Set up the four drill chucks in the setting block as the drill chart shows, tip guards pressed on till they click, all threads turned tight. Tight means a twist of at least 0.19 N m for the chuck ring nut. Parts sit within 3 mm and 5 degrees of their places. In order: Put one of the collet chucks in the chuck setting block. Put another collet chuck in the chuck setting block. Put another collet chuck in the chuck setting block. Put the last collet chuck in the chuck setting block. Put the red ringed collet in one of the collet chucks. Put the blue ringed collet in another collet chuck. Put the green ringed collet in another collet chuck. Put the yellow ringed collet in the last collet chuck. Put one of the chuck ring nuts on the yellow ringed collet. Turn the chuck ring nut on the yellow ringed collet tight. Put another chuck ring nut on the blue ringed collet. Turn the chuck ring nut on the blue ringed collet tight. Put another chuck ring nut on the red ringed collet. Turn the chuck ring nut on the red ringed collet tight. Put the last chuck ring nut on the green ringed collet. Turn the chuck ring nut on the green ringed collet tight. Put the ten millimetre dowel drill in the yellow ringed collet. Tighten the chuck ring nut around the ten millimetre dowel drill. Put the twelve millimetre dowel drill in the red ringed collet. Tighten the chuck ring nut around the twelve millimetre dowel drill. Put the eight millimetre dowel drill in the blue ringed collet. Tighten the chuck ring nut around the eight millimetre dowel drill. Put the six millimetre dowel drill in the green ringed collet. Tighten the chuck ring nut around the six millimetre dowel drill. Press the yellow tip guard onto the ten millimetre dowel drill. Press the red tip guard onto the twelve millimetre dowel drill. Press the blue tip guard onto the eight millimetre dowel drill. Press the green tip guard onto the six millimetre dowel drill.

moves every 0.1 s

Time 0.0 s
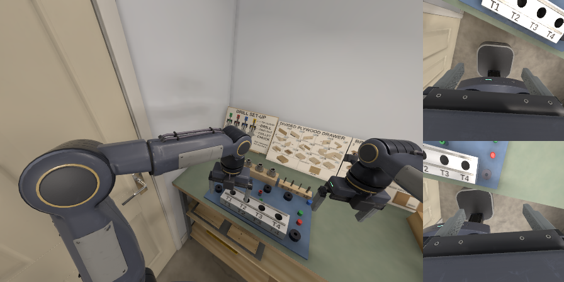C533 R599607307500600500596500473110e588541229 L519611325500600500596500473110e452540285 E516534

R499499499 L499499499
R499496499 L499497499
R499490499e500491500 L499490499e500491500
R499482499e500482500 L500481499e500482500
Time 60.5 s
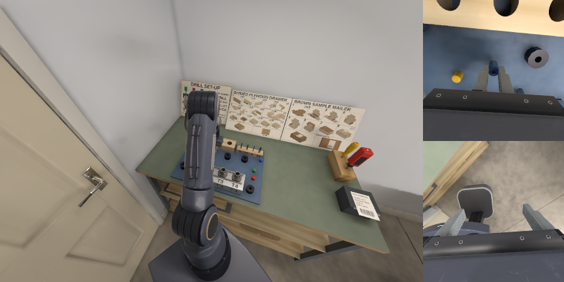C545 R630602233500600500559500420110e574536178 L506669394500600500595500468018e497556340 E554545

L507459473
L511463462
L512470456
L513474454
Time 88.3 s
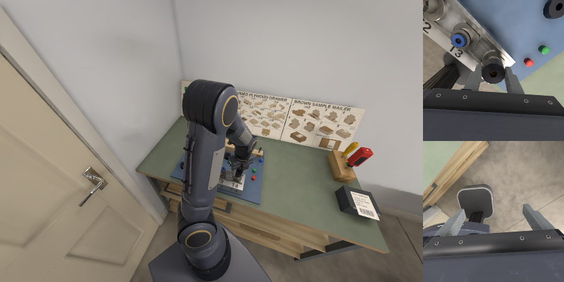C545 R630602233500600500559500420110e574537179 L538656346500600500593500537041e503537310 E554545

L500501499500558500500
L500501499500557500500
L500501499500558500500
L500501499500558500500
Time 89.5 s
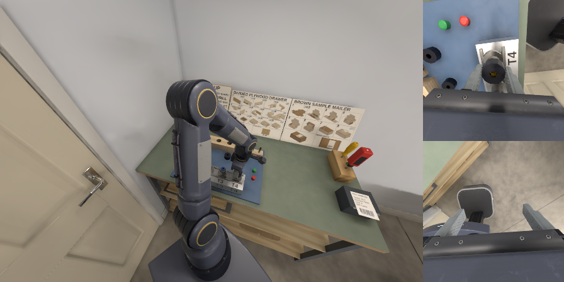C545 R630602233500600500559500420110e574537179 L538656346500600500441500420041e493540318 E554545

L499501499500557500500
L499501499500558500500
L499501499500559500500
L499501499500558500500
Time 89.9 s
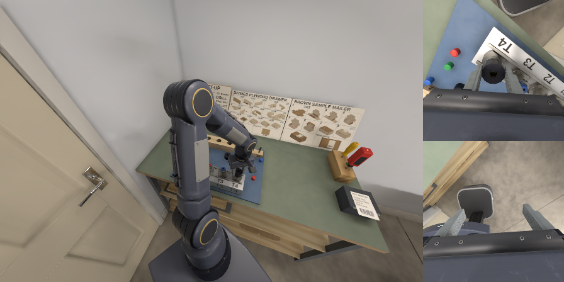C545 R630602233500600500559500420110e574537179 L538656346500600500401500488041e491541320 E554545

L499501499500554500510
L499501499500536500500
hold
hold
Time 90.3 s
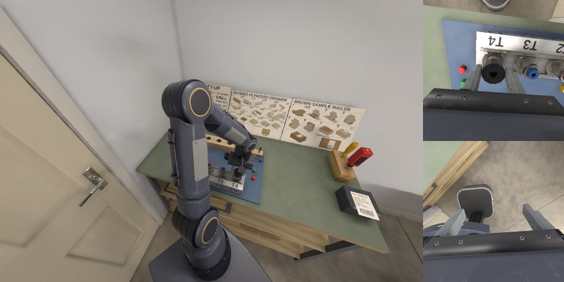C545 R630602233500600500559500420110e574537179 L538657346500600500405500530050e489541321 E554545

hold
hold
L499499499500497500500
L499499500500478500500
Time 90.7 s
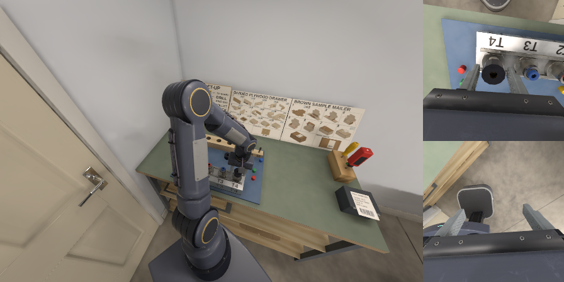C545 R630602233500600500559500420110e574537179 L537657346500600500403500525051e490541321 E554545

L499499500500458500500
L500499500501448500500
L500500499501446500500
L499500499500445500500
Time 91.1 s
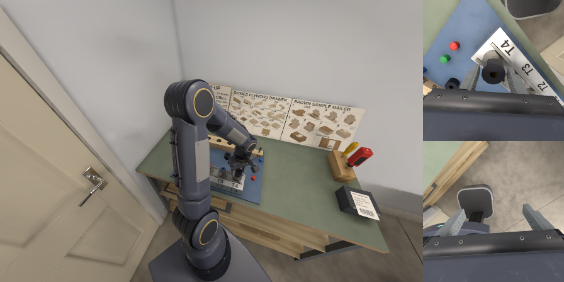C545 R630602233500600500559500420110e573537179 L538657346500600500412500453051e491541319 E554545

L499500499500445500500
L500499500500446500500
L500499499500445500500
L499499500500445500500
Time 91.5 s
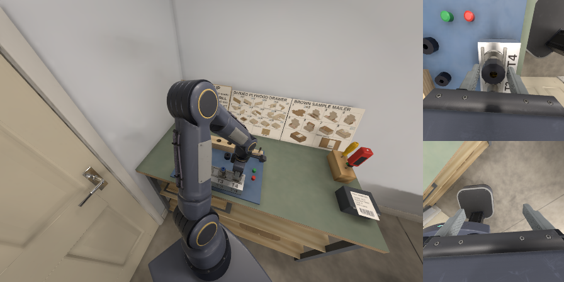C545 R630602233500600500559500420110e574537179 L538657346500600500471500404051e493540318 E554545

L499500499500445500500
L499500499500445500500
L499499499500445500500
L499499500500445500500e509497493
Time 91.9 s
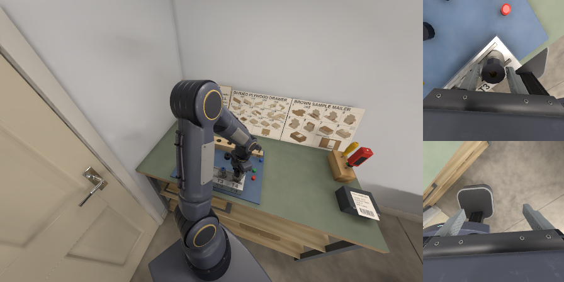C545 R630602233500600500559500420110e574537179 L537657346500600500548500412051e495539316 E554545

L499500500500446500500
L500500499500445500500
L500499499500446500500
L499499500501445500500
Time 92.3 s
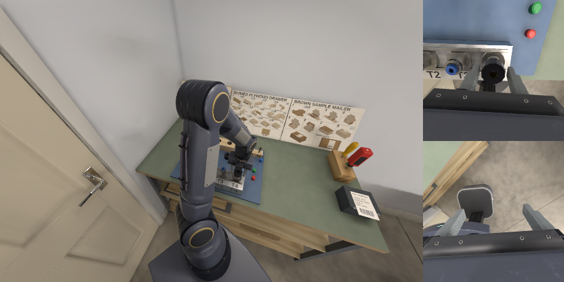C545 R630602233500600500559500420110e573537179 L538657346500600500593500463051e499538313 E554545

L499499500501445500500
L499500499500445500500
L499500499500445499500
L499500500500445499500
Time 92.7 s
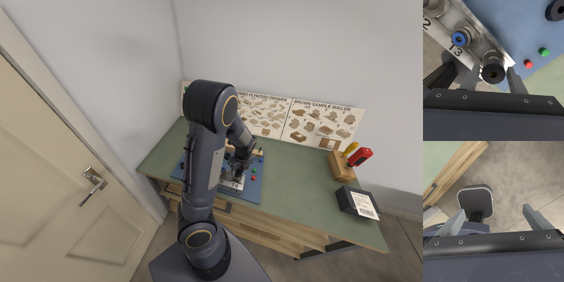C545 R630602233500600500559500420110e573537179 L537657346500600500587500549051e503537310 E554545

L499499500500446500500
L500499500500446500500
L500499499500445500500
L499500499500445500500
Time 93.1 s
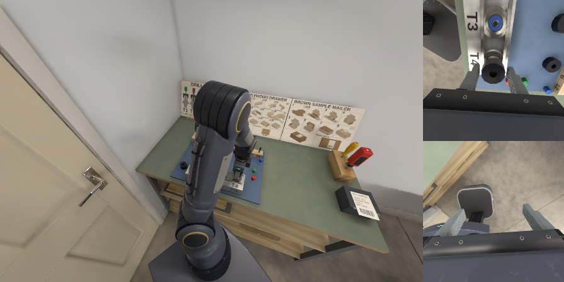C545 R630602233500600500559500420110e573537179 L538657346500600500526500597051e509537306 E554545

L499500499500447500500
L499500500500446500500
L499499500500448500500
L499499500500457500500
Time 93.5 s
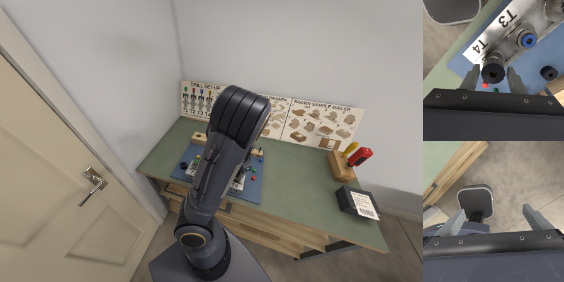C545 R630602233500600500559500420110e573537179 L537657346500600500452500588051e516538301 E554545

L499499499500467500460
L499500499500481500460
L499500499500492500460
L499500500500498500460
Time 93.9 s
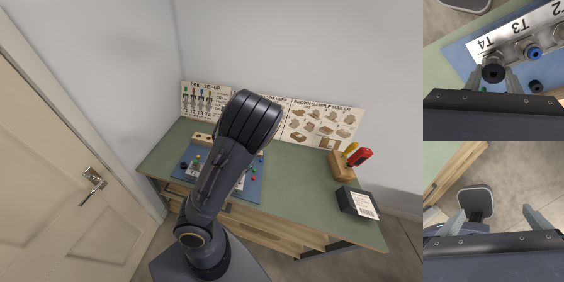C545 R630602233500600500559500420110e573537179 L537657346500600500432500574041e520538299 E554545

L499500500500500500490
L499500500501500500490
L499500500501500500490
hold
hold
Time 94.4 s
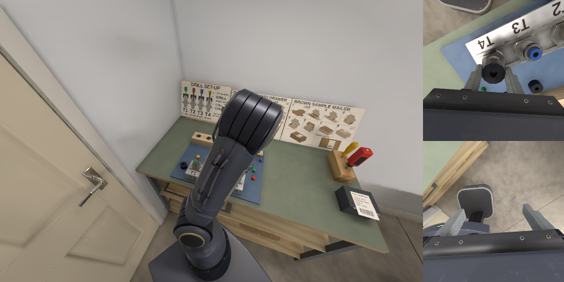C545 R630602233500600500559500420110e573537179 L537657346500600500432500573041e521538299 E554545

hold
L499500500500523500500
L499500500500546500500
L499500500500556500500
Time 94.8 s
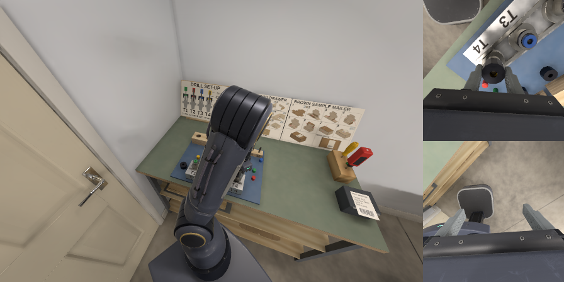C545 R630602233500600500559500420110e573537179 L538657346500600500468500595041e517538301 E554545

L499500500500556500500
L499500500500557500500
L499500500500557500500
L499500500500556500500
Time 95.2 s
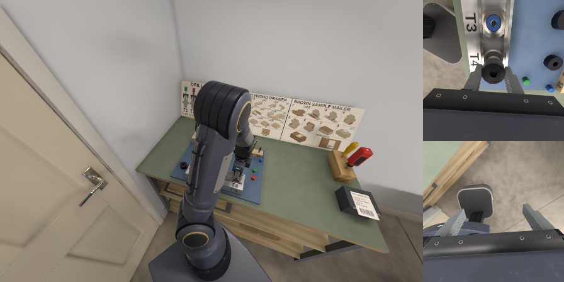C545 R630602233500600500559500420110e574537179 L538657346500600500548500588041e509537307 E554545

L499500500500557500500
L499500500500558500500
L499500500500557499500
L499500500500556500500
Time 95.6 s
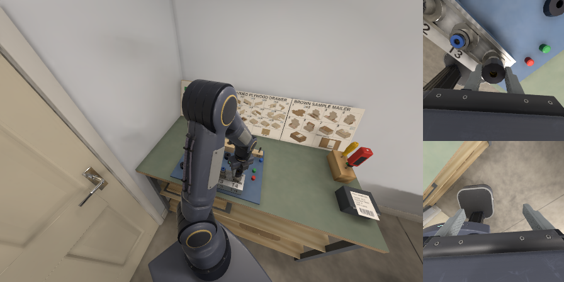C545 R630602233500600500559500420110e574537179 L537657346500600500597500524041e503538311 E554545

L499500500500557500500
L499500500500557499500
L500500500500557500500
L500500500500556500500
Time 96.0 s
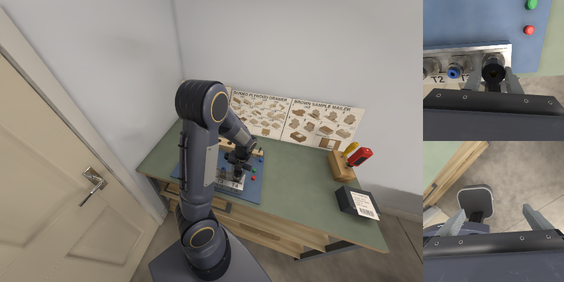C545 R630602233500600500559500420110e574537179 L538657346499600500583501445041e499538314 E554545

L500500500500557500500
L500500500500557499500
L500500500500558500500
L500500500500558500500
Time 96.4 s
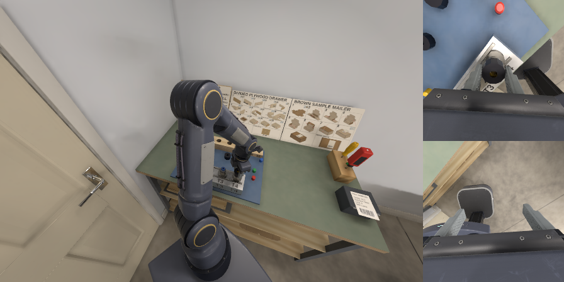C545 R630602233500600500559500420110e574537179 L538657346500600500516500401041e496539317 E554545

L500500500500558500500
L499500500500557499500
L499500500500556500500
L500500499500556500500
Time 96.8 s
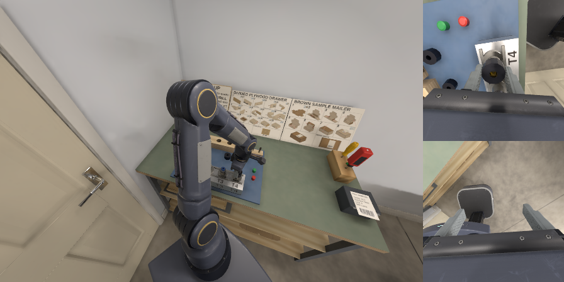C545 R630602233500600500559500420110e574537179 L537657346500600500439500421041e493540319 E554545

L500500500500557500500
L500500500500557500500
L500500499500558500500
L499500499500556500500
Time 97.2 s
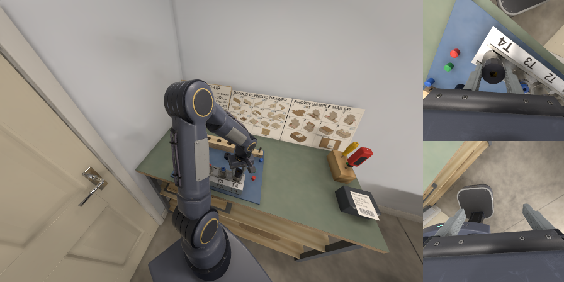C545 R630602233500600500559500420110e574537179 L538657346500600500402500481041e491541321 E554545

L499500499500554499510
L499500500500534499500
L499500500500514500500
hold
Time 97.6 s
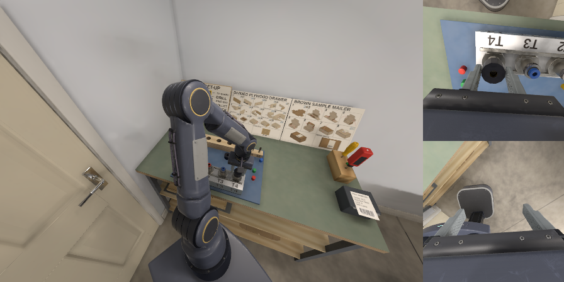C545 R630602233500600500559500420110e574537179 L538657347500600500405500532051e489542322 E554545

hold
hold
L499499498501496500500
L500499499501478500500
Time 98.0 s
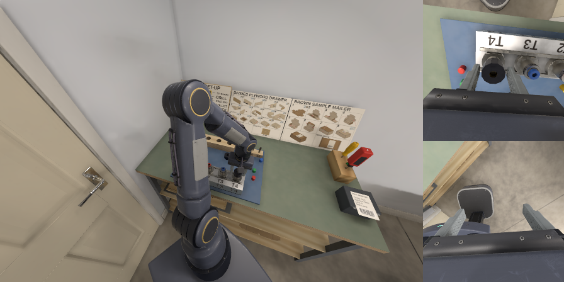C545 R630602233500600500559500420110e574537178 L537657346500600500405500530051e489542321 E554545

L500499499500458500500
L499500500500447500500
L499500499500446500500
L499499499500446500500
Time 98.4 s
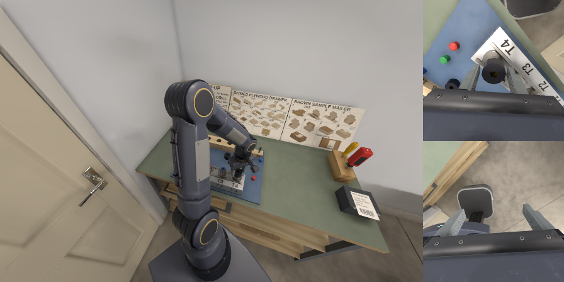C545 R630602233500600500559500420110e574537179 L538657346500600500411500455051e491541320 E554545

L499499499500446500500
L500499500500445500500
L500500499500445500500
L499500499500446500500
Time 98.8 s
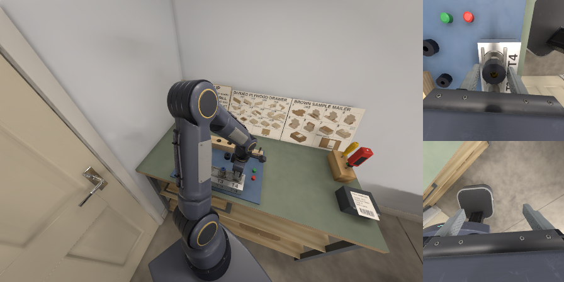C545 R630602233500600500559500420110e574537179 L538657346500600500470500405051e493540319 E554545

L499500499500444500500
L499499499500446500500
L499499500500445500500e509497493
L499499499500445500500
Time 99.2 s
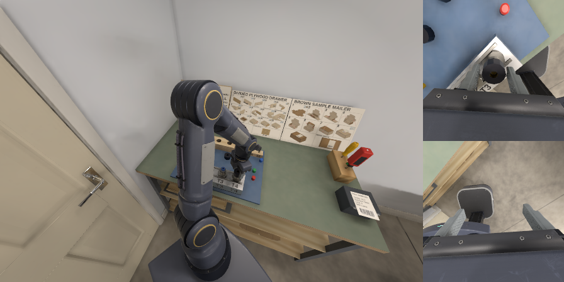C545 R630602233500600500559500420110e574537179 L537657346500600500547500412051e496539316 E554545

L500500499501445500500
L499500499500446500500
L499499500500446500500
L499499500500445500500
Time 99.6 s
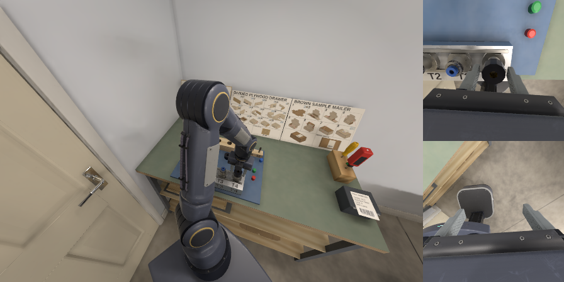C545 R630602233500600500559500420110e574537179 L537657346500600500595500470051e499538314 E554545

L500499499500445500500
L499500499500444500500
L499500499500446500500
L499500499500445500500
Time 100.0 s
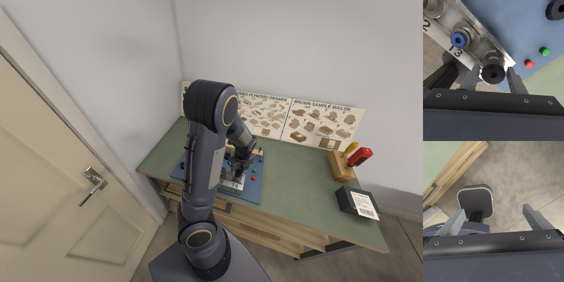C545 R630602233500600500559500420110e573537179 L537657346500600500588500548051e503538311 E554545

L500499500501446500500
L499499500501446500500
L499499499500445499500
L499500499500446499500
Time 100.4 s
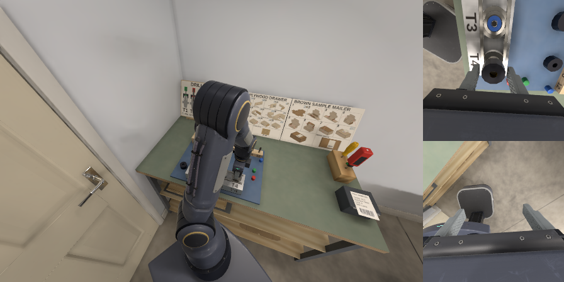C545 R630602233500600500559500420110e573537179 L537657346500600500528500596051e508537307 E554545

L499500500500446500500
L499500500500446500500
L500499499500448500500
L500499499500457500500
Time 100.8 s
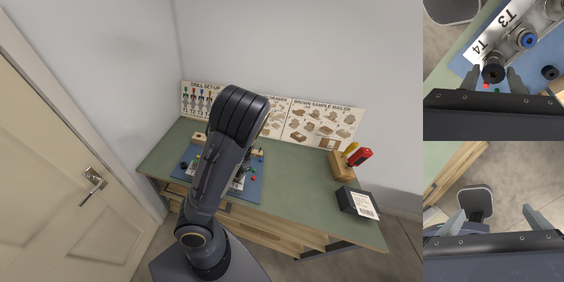C545 R630602233500600500559500420110e573537179 L537657346500600500462500592051e516538302 E554545

L499499500500467500460
L499500500500482500460
L499500499500492500460
hold
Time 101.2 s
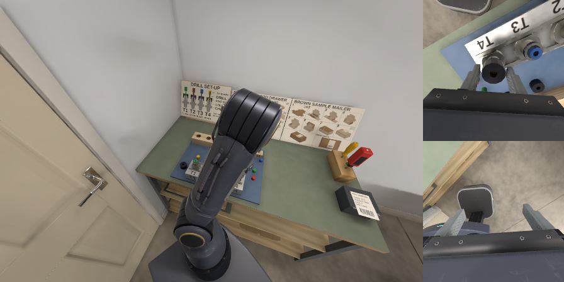C545 R630602233500600500559500420110e573537179 L538657346500600500434500575043e520538299 E554545

L499499499500500500460
L499499499500500500490
L499499499500500500490
L499499500500500500490
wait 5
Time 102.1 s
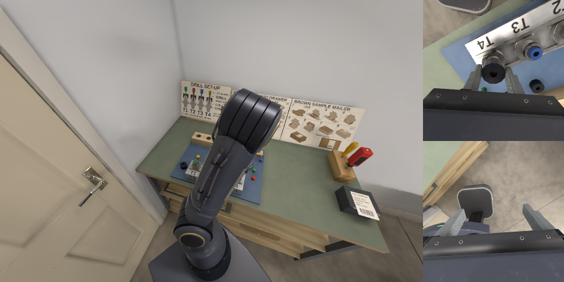C545 R630602233500600500559500420110e573537179 L537657346500600500434500575042e520538299 E554545

L499499499500523500500
L499500499500546500500
L499500499500557500500
L499500500500557500500
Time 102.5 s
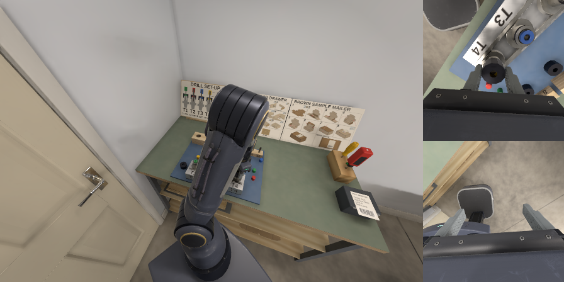C545 R630602233500600500559500420110e573537179 L538657346500600500480500598042e515537303 E554545

L499500500500557500500
L499500500500556500500
L499500500500556499500
L499500500500558499500
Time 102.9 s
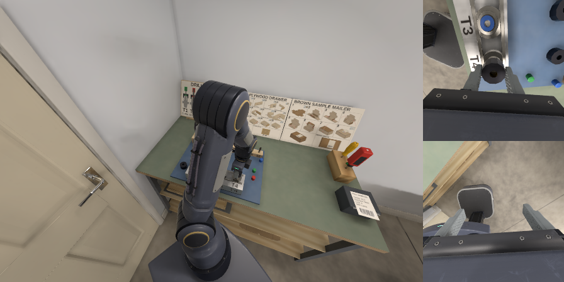C545 R630602233500600500559500420110e573537179 L538657346500600500558500581042e507537308 E554545

L499500500500557500500
L499499501500557500500
L499499501500557500500
L499500501500558500500
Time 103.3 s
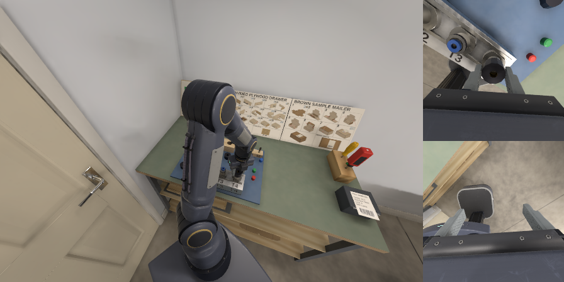C545 R630602233500600500559500420110e574537179 L537657346500600500599501513042e502538312 E554545

L499500500501557499500
L500500500500557499500
L500500500500557500500
L500500500500558500500
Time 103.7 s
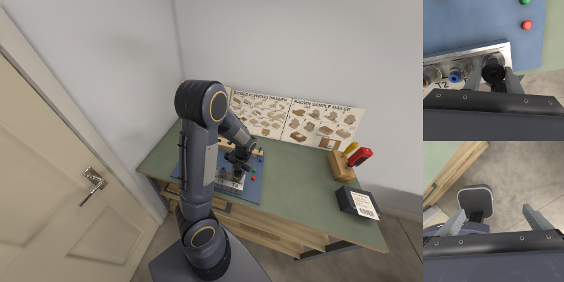C545 R630602233500600500559500420110e574537179 L538657346500600500583500444042e498539315 E554545

L500500500500557500500
L500500500500558500500
L500500500500557500500
L500500500500557499500
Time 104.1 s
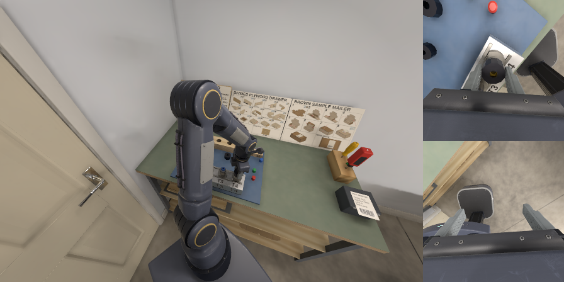C545 R630602233500600500559500420110e574537179 L537657346500600500514500401042e495540318 E554545

L500500500500556499500
L500500500501557500500
L500500500501556500500
L500500500500557500500
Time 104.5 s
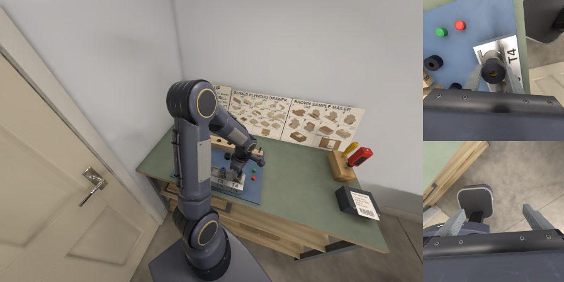C545 R630602233500600500559500420110e574537179 L537658346500600500430500429042e492541319 E554545

L500500500500558500500
L500500499500558500500
L500500499500556500500
L499500499500554500510
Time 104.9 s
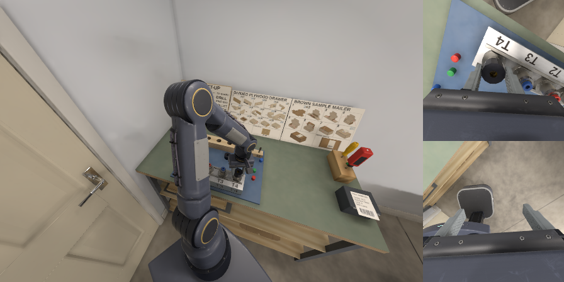C545 R630602233500600500559500420110e574537179 L538658346500600500400500503042e490542321 E554545

L499500499500535500509
L499499499500513500500
hold
hold
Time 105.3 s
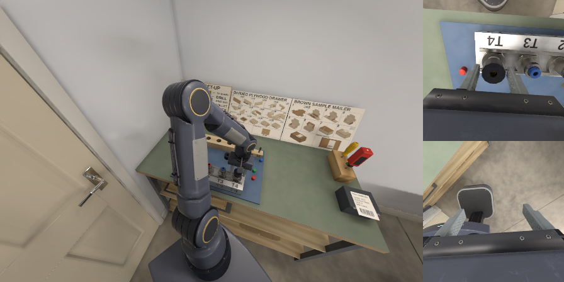C545 R630602233500600500559500420110e574537179 L538657346500600500406500534051e489542322 E554545

hold
L499500500500496500500
L499500500500478500500
L500500499500458500500
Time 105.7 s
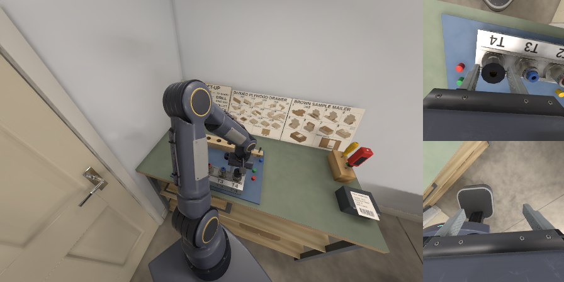C545 R630602233500600500559500420110e574537178 L538658346500600500401500514051e490542322 E554545

L500499499500447500500
L499499499500446500500
L499499499500445500500
L499500499500445500500
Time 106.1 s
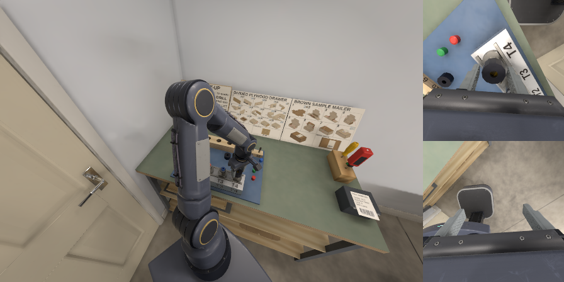C545 R630602233500600500559500420110e574537179 L538658346500600500420500440051e492541320 E554545

L499500500501445500500
L499500500501445500500
L500499499500446500500
L499499499500445500500
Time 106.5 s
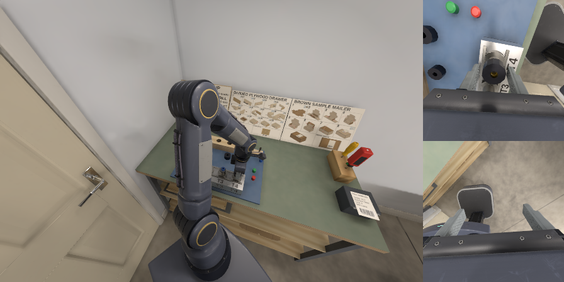C545 R630602233500600500559500420110e574537179 L538658346500600500486500401051e494540318 E554545

L499499499500446500500
L499500499500445499500
L499500499500446499500e509497493
L499499499500445500500
